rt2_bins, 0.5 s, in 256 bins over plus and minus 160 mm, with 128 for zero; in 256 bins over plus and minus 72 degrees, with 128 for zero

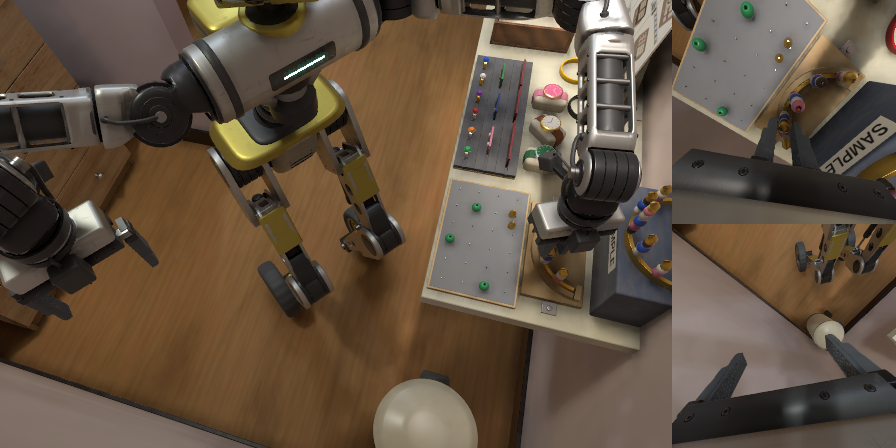R 252 -392 272, 0 0 -100, 0 100 0, 110. L 516 189 83, 0 0 -100, 46 89 0, 20. Base. Camera 627 -238 812, -43 20 -88, 56 82 -9

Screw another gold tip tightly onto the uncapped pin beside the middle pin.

0 128 128 128 128 128 128 0 118 131 160 128 128 132 210 128 128 128
